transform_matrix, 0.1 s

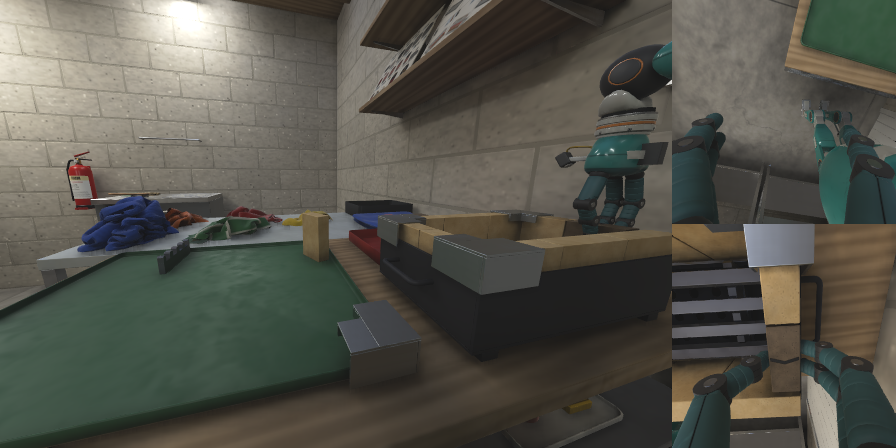R 330 -613 126, 0 -1 -100, -20 -98 1, 25, tips 0 -21 145, 12 22 146, -12 22 146. L 301 364 303, 0 0 -100, 0 -100 0, 126, tips 0 75 145, 12 -74 147, -12 -74 147. Base. Head -26 12. Camera 188 -41 207, 88 -43 -20, -43 -90 0
right matrix: 0.980 -0.199 0.005 0.330 -0.199 -0.980 -0.007 -0.613 0.006 0.006 -1.000 0.126; gripper: 0.025; thumb: 0.000 -0.021 0.145; index: 0.012 0.022 0.146; middle: -0.012 0.022 0.146
left matrix: 1.000 0.002 -0.003 0.301 0.002 -1.000 -0.001 0.364 -0.003 0.001 -1.000 0.303; gripper: 0.126; thumb: 0.000 0.075 0.145; index: 0.012 -0.074 0.147; middle: -0.012 -0.074 0.147
base: 0.000 0.000 0.000
head: -0.449 0.202

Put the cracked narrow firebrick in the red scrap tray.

right matrix: 0.980 -0.198 0.005 0.330 -0.198 -0.980 -0.005 -0.613 0.006 0.004 -1.000 0.140; gripper: 0.010; thumb: 0.000 0.012 0.127; index: 0.012 -0.007 0.135; middle: -0.012 -0.006 0.134
head: -0.447 0.201
